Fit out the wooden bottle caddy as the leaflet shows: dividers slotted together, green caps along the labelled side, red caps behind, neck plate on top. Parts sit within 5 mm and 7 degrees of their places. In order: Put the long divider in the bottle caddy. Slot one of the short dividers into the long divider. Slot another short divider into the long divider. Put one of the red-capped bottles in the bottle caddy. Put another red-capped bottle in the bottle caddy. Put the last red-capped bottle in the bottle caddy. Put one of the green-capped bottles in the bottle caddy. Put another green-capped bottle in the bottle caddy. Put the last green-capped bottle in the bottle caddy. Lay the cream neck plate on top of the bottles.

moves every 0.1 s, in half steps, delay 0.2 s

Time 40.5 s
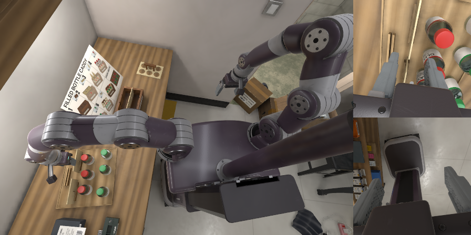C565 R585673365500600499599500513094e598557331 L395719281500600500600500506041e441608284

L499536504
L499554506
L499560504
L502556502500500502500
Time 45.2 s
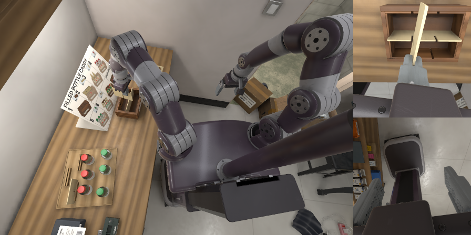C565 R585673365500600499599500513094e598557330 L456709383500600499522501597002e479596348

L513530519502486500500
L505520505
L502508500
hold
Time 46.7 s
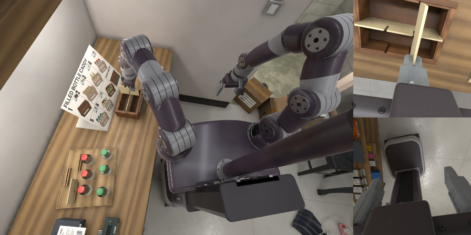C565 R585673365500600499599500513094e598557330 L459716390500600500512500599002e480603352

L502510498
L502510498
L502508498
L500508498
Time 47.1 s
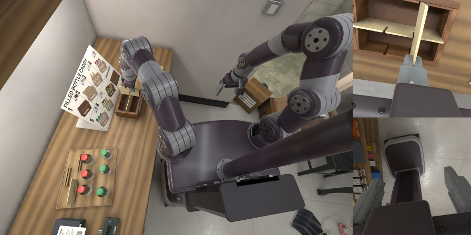C565 R585673365500600499599500513094e598557330 L459719390500600500512500599002e480605353

L500508498
L502510498
L502510498
L502510498
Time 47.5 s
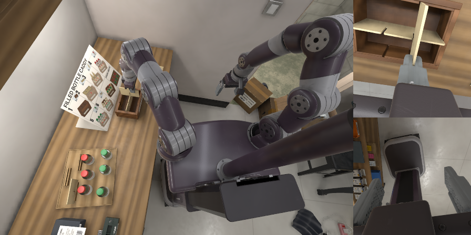C565 R585673365500600499599500513094e598557330 L459721390500600500512500599002e480607353

L500508498
L500508498
L502508498
L502510498
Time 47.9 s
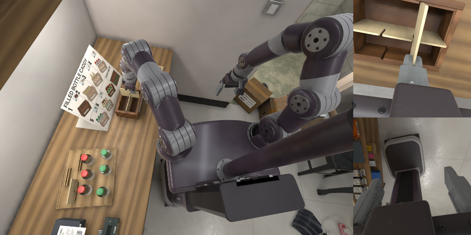C565 R585673365500600499599500513094e598557330 L459723390500600500512500599002e479609354

L502510498
L502508498
L502508498
L500510498
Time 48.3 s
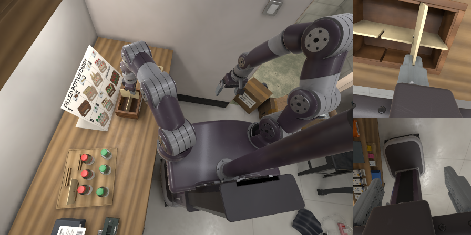C565 R585673365500600499599500513094e598557330 L459726390500600500512500599002e479611354

L500510498
L500508498
L502508498
L502510498
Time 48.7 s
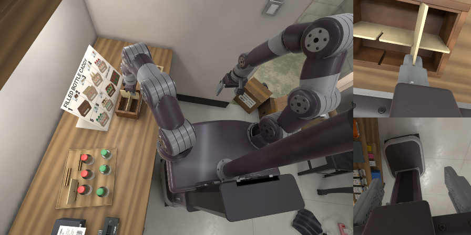C565 R585673365500600499599500513094e598557330 L459728390500600500512500599002e479614355

L502510498
L502508498
L500508498
L500508498
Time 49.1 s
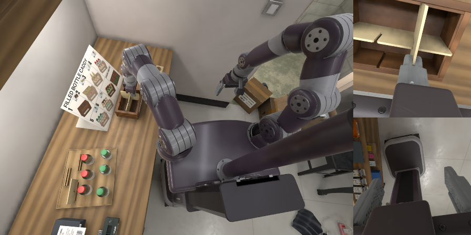C565 R585673365500600499599500513094e598557330 L459731390500600500512500599002e479616355

L502510498
L502508498
L502508498
L500508498
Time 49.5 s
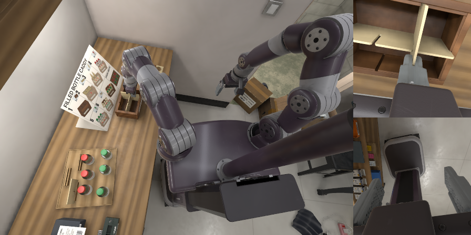C565 R585673365500600499599500513094e598557330 L459733390500600500512500599002e479618355

L500510498
L502510500
L502510498
L502508498
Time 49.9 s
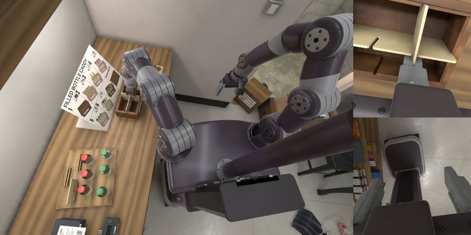C565 R585673365500600499599500513094e598557330 L459736390500600500512500599002e478620356

L500506498
L502498498
hold
hold
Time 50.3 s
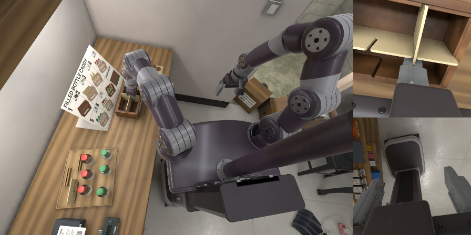C565 R585673365500600499599500513094e598557330 L459737390500600500512500599002e478621356

hold
hold
hold
L500498498500500500514
hold
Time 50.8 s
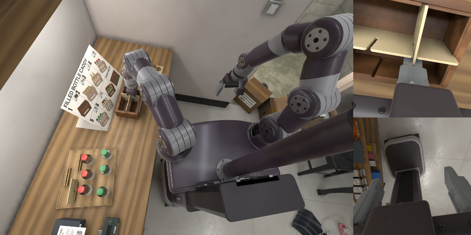C565 R585673365500600499599500513094e598557330 L459737390500600500512500599002e478621356

hold
hold
hold
hold
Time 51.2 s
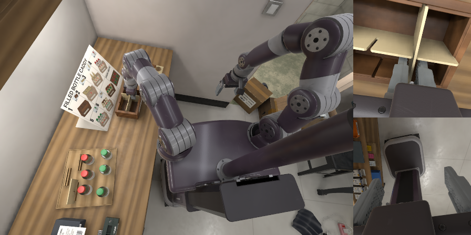C565 R585673365500600499599500513094e598557330 L459737390500600500512500599016e478621356

L502472498
L500446498500502500500
L498432487500510500500
L493434472500518500504
L480446444500526500500
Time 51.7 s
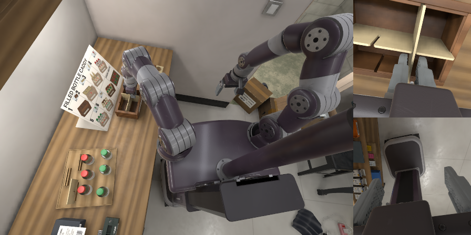C565 R585673365500600499599500513094e598557330 L459730390500600500513500599016e479613354

L466464417500528500505
L461480400498526500500
L458490393498524500507
L458496391498524500500
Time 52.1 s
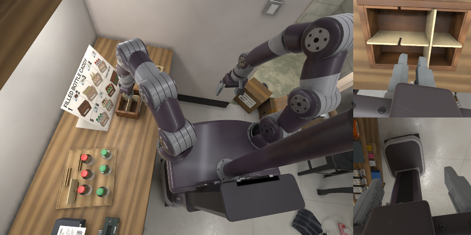C565 R585673365500600499599500513094e598557330 L453720374499600501533499595016e473602346

L458498391498526500500
L458498391498528500500
L458498391498528500503
L458498391498528502500
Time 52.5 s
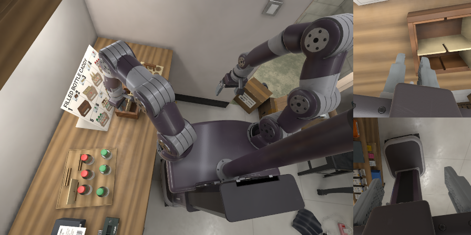C565 R585673365500600499599500513094e598557331 L444720355500600501548499588023e464598333

L456496391500528502500
L458498391498528502500
L458498391498528500504
L458496391498526500500
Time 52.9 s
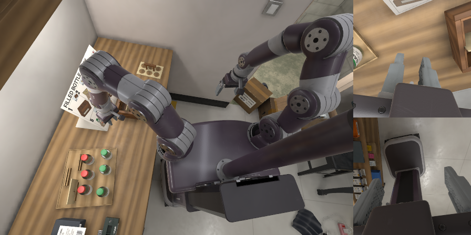C565 R585673365500600499599500513094e598557331 L435719333500600501564499576026e456596318

L456496391498526502500
L458498391498528502500
L458498391498528502503
L456498391498528502500
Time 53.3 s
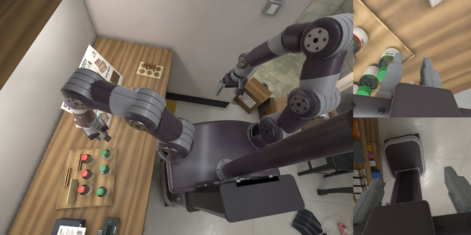C565 R585673365500600499599500513094e598557331 L425719308500600501580499560030e450597302

L456498391498528502500
L456496391498528502500
L458496391498528502504
L458498391498528500500
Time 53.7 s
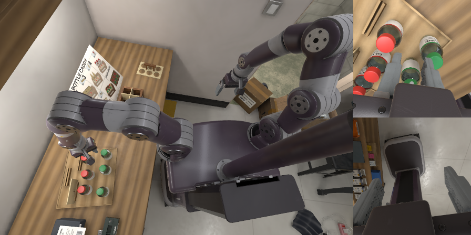C565 R585673365500600499599500513094e598557331 L416719289500600501589500545033e447599287

L456498391498528500500
L456498391498526502500
L458498393500526502500
L463498402500526502500
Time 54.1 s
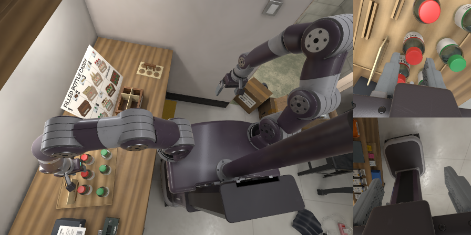C565 R585673365500600499599500513094e598557331 L406719264500600500597500524037e445604273

L466496415498522502503
L475496437498516502500
L483498456498510502500
L492500478498506502500
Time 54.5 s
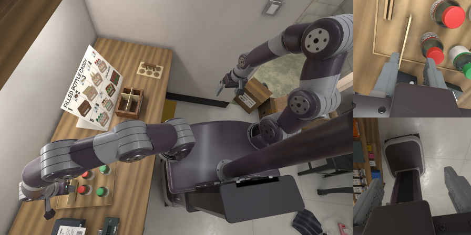C565 R585673364500600499599500513094e598557331 L399718248500600501600500509040e445611263

hold
hold
L502496500
L502500500500500500473
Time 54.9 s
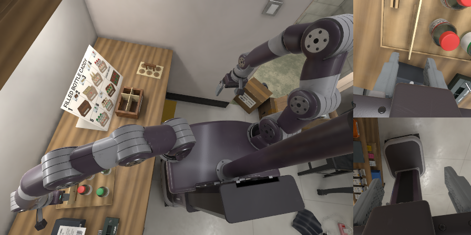C565 R585673365500600499599500513094e598557331 L397719244500600500600500506040e445613262

L502516502
L499536504
L501552504
L501558504
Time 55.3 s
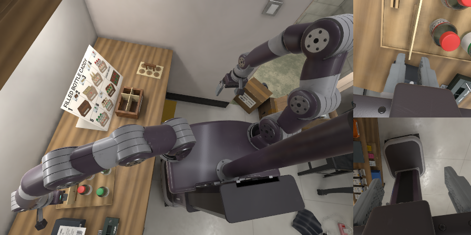C565 R585673365500600499599500513094e598557331 L397722244500600500600500506013e444616262

L501558504
L502550502
L502538500
L502526500
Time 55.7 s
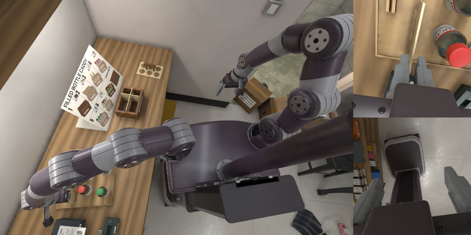C565 R585673365500600499599500513094e598557331 L397733245500600500600500506013e443627262

L502514500
L502504500
hold
L502496500500500500487
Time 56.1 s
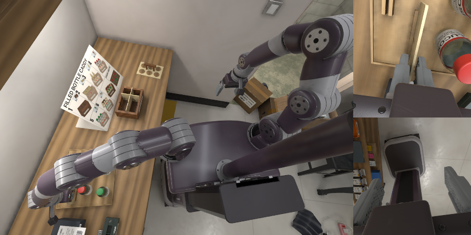C565 R585673365500600499599500513094e598557331 L397738245500600500600500506013e443631262

hold
hold
hold
hold
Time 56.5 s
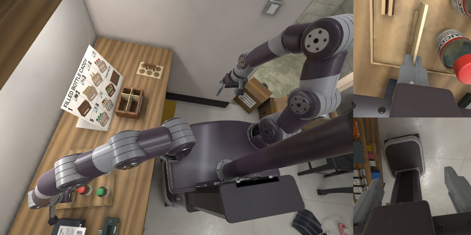C565 R585673365500600499599500513094e598557331 L397738245500600500600500506002e443631262

hold
L502476500
L502454500
L502430500
L502416502
L504406503500498500500
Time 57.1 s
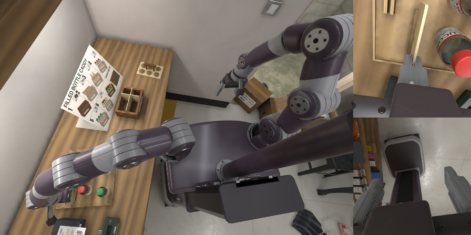C565 R585673365500600499599500513094e598557331 L397732244500600500600500506002e443623262

L505406505500494500500
L513418521500486498500
L521438544500478498500
L534466571500474498500
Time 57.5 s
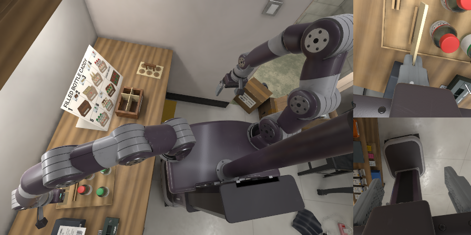C565 R585673365500600499599500513094e598557331 L397714245499600499600501509002e446606264

L545486591502472498500
L551496602502472498500
L553498603502472500500
L555498603500472500500
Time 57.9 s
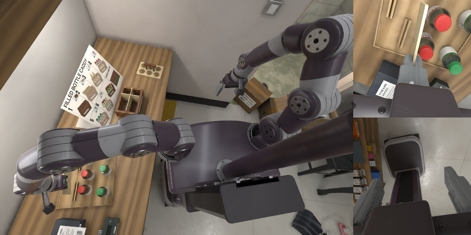C565 R585673365500600499599500513094e598557331 L405708260499600500596501527002e449596273

L555498601502472498500
L557498600502472498500
L559500600502472498500
L562500598502472498500
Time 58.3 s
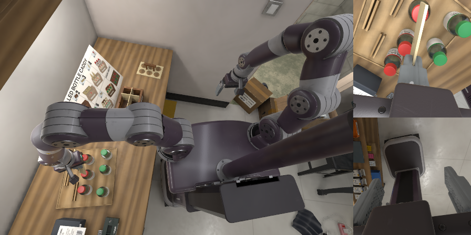C565 R585673365500600499599500513094e598557331 L416708281499600500589501546002e452589286

L564498597502470498500
L566498597502468500500
L566498595502468500500
L564498595502470498500
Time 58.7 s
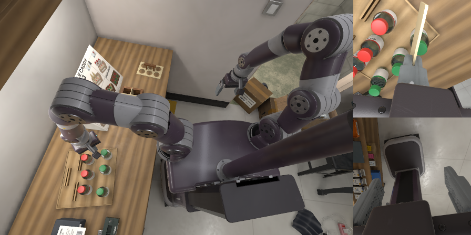C565 R585673365500600499599500513094e598557331 L428708302500600499577501564002e457586300

L562498598502470498500
L557500602502470498500
L553500603502470498500
L547498604502470498500
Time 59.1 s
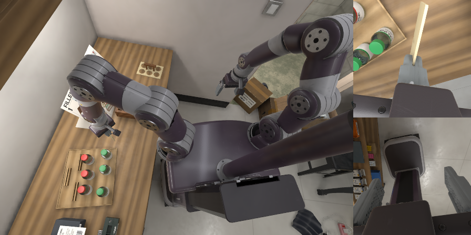C565 R585673365500600499599500513094e598557331 L441708322499600499561501579002e464584314

L542498607502470500500
L538498608502472500500
L535498610502472500500
L531498611504472499500
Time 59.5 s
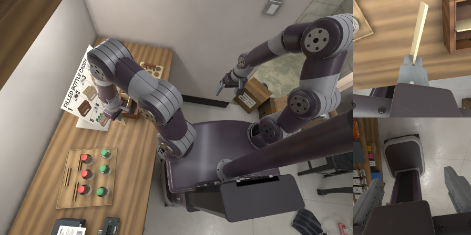C565 R585673365500600499599500513094e598557331 L451708346499600499541501591002e471586329

L527500610504474499500
L521506599502474500500
L516516584502476500500
L511526555502480500500
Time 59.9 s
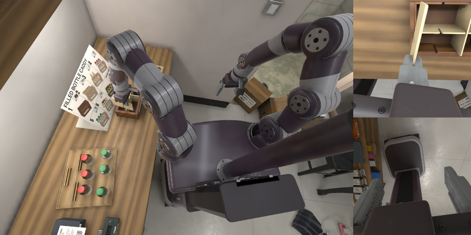C565 R585673365500600499599500513094e598557330 L456708366500600499525501597002e477590341

L508530526502486500500
L503520507502492500500
hold
hold
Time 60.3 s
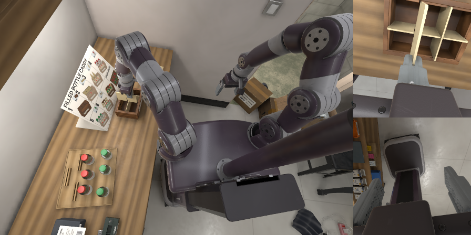C565 R585674365500600499599500513094e598557330 L458714376500600499512501599002e478597346

L502498498502500500500
hold
hold
hold
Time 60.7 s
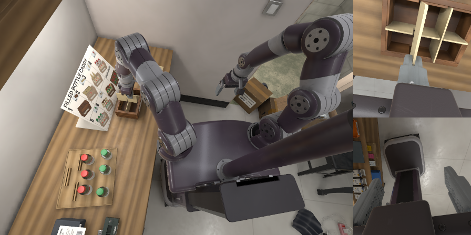C565 R585673365500600499599500513094e598557330 L458714376500600500512500599002e478597346

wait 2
L502500498
L500504498
L500508498
L500508498
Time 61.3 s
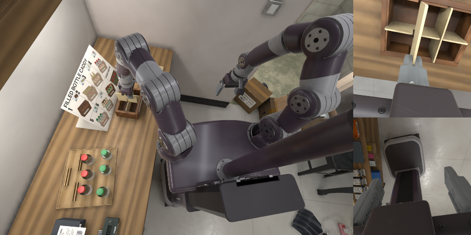C565 R585673365500600499599500513094e598557330 L458715376500600500512500599002e478597346

L503508496
L503510496
L502510498
L502510498500500500500
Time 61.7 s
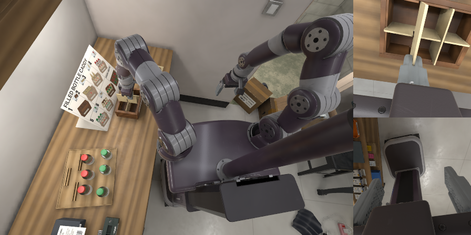C565 R585673365500600499599500513094e598557330 L458718376500600500512500599002e477599346

L502508498
L502508498
L500510498
L500510498
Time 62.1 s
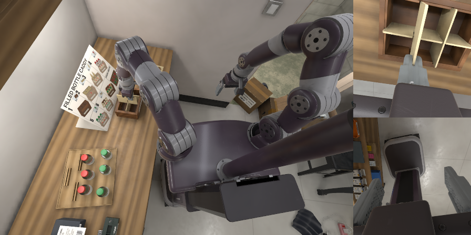C565 R585673365500600499599500513094e598557330 L458720376500600500512500599002e477601347

L502508498
L502508498
L502510498
L502510498
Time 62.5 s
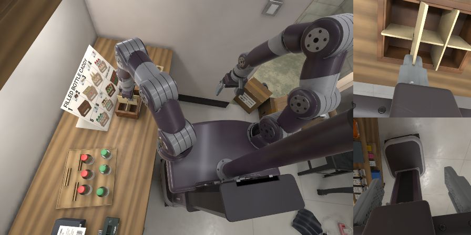C565 R585673365500600499599500513094e598557330 L458722376500600500512500599002e476603348

L502508498
L500508498
L500510498
L502510498
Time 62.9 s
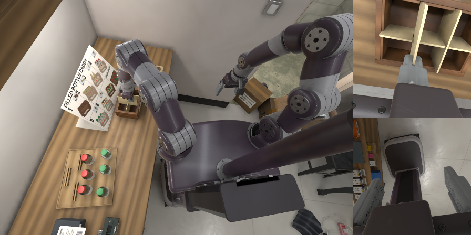C565 R585673365500600499599500513094e598557330 L458724376500600500512500599002e476605348

L502508498
L502508498
L500510498
L500510498
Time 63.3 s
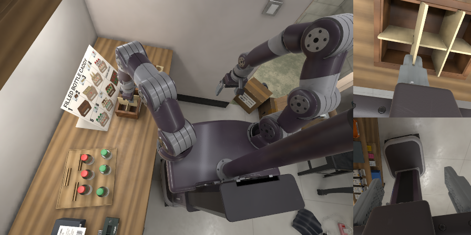C565 R585673365500600499599500513094e598557330 L458727376500600500512500599002e476607349

L502508498
L502508498
L502510498
L502510498
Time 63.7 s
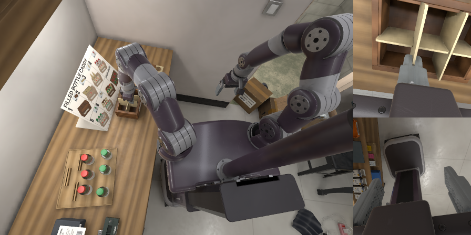C565 R585673365500600499599500513094e598557330 L458729376500600500512500599002e475609349

L502508498
L500508498
L500508498
L502510498
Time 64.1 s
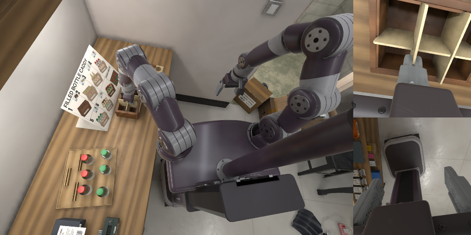C565 R585673365500600499599500513094e598557330 L458732376500600500512500599002e475611350

L502510498
L502508500
L500508500
L502510498
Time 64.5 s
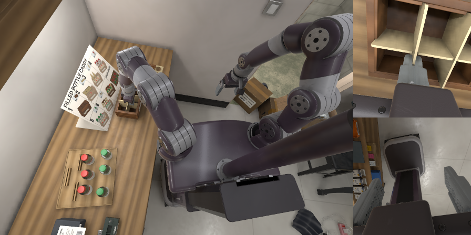C565 R585673365500600499599500513094e598557330 L458734376500600500512500599002e475614350

L502510498
L502508498
L500506498
L500498498
